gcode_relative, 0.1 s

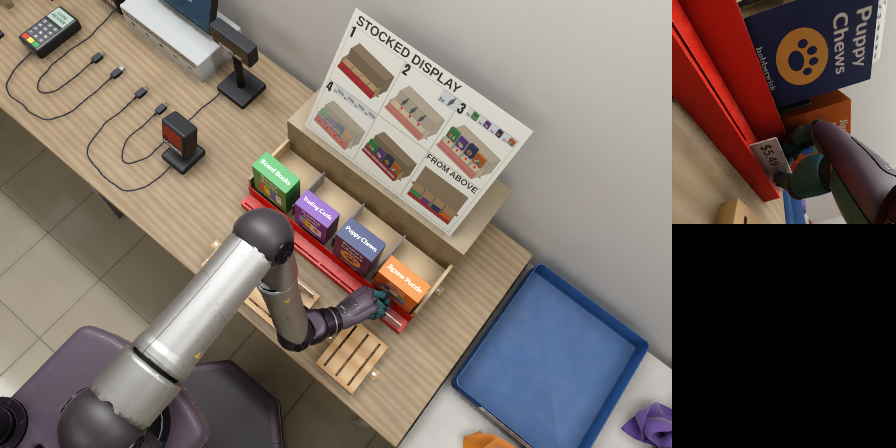R 547 -203 54, 35 -61 -71, 90 2 43, 6, tips 13 37 124, 23 57 125, 7 59 125, -10 43 56, -22 42 51. Base. Camera 229 -214 1322, 31 17 -94, 61 -79 7

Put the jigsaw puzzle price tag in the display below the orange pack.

G91 G1 X0.4 Y0.4 Z0.2 A0.0 B0.0 C0.0 S10.9
